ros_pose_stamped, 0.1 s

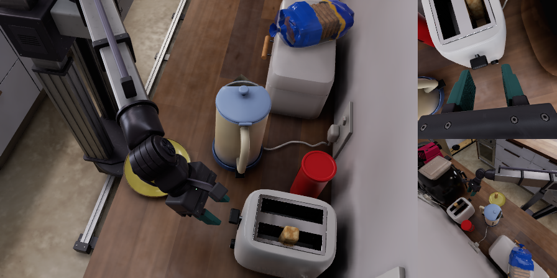R 557 -621 198, 65 -12 -75, -18 -98 0, 42. Base. Camera 594 -874 878, -10 52 -85, 98 19 0
pose: {position: {x: 0.5565, y: -0.6210, z: 0.1976}, orientation: {x: 0.931, y: -0.086, z: 0.354, w: 0.032}}
gripper: {position: 0.0417}
base: {forward: 0.0000, left: 0.0000, turn_left: 0.000}

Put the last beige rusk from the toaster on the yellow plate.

pose: {position: {x: 0.6126, y: -0.6332, z: 0.1986}, orientation: {x: 0.934, y: -0.050, z: 0.355, w: 0.018}}
base: {forward: 0.0000, left: 0.0001, turn_left: 0.000}
